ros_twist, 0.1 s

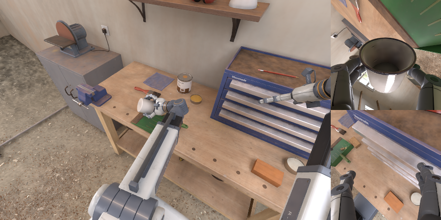R 651 -91 352, 43 41 -80, 64 -76 -5, 126, tips 0 -75 146, 12 74 147, -12 74 147. L 514 483 128, 1 89 -46, -75 -29 -59, 74, tips 0 48 146, 12 -43 147, -12 -44 147. Camera 29 44 769, 58 37 -72, 54 -84 0

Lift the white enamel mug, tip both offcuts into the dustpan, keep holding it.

right_twist: {linear: {x: 0.000, y: 0.000, z: 0.000}, angular: {x: 0.00, y: 0.00, z: 0.00}}
right_gripper: {position: 0.126}
right_thumb: {thumb_x: 0.000, thumb_y: 0.000, thumb_z: 0.000}
right_index: {index_x: 0.000, index_y: 0.000, index_z: 0.000}
right_middle: {middle_x: 0.000, middle_y: 0.000, middle_z: 0.000}
left_twist: {linear: {x: -0.002, y: 0.002, z: 0.145}, angular: {x: 0.03, y: -0.65, z: 0.36}}
left_gripper: {position: 0.060}
left_thumb: {thumb_x: 0.000, thumb_y: 0.000, thumb_z: 0.000}
left_index: {index_x: 0.000, index_y: 0.000, index_z: 0.000}
left_middle: {middle_x: 0.000, middle_y: 0.000, middle_z: 0.000}
